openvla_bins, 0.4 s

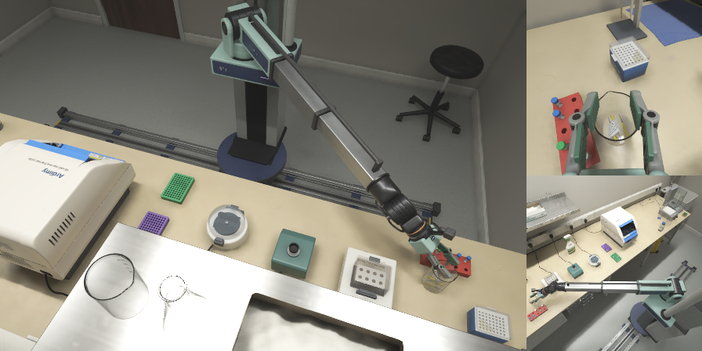R 545 269 1041, 66 75 5, -65 60 -47, 42. Base. Camera 1101, 1 -62 -79

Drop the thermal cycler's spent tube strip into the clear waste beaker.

113 102 115 128 128 128 174 128 128 128
